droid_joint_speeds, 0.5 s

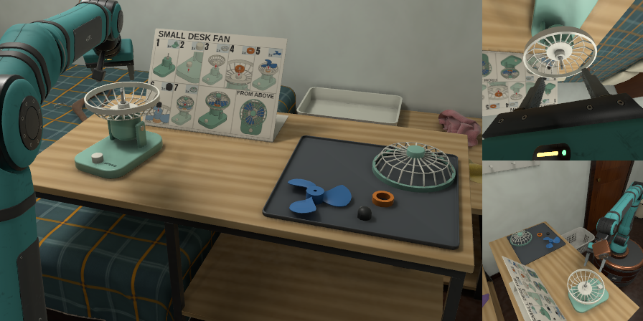R joints -27 8 87 8 47 -13, 781 391 1030, 49 36 -79, -60 80 0, 72. Base. Camera -206 -525 1506, 76 43 -49, 48 -88 -2

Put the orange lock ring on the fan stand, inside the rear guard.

[0.36, 0.01, -0.09, 0.26, 0.44, -0.68, 0.35, 0.000, 0.000, 0.000]
